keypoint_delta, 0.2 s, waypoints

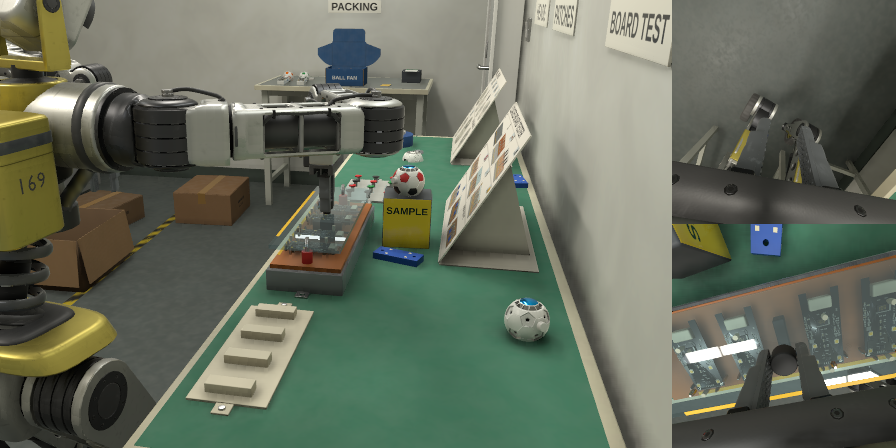R -17 386 1217, 0 100 0, -20 0 -98, 25. L -470 352 1229, 0 100 0, 100 0 -1, 30. Base. Camera 1291, 0 33 94, 100 0 0

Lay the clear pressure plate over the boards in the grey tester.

R501498498498500494500500506 L499500500501500500501500500 B500500500
